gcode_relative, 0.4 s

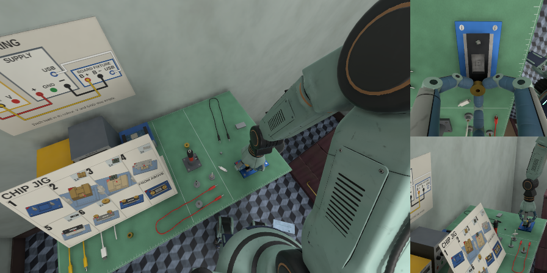R 298 73 42, 0 0 -100, -100 -9 0, 20, tips 0 -19 132, 15 8 133, -16 9 133. Base. Camera 38 219 709, 49 7 -87, 13 -99 0

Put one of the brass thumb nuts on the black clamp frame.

G91 G1 X0.3 Y-0.1 Z-4.2 A0.0 B0.0 C0.0 S4.9
M100 (index) -1.1 -0.1 -0.6
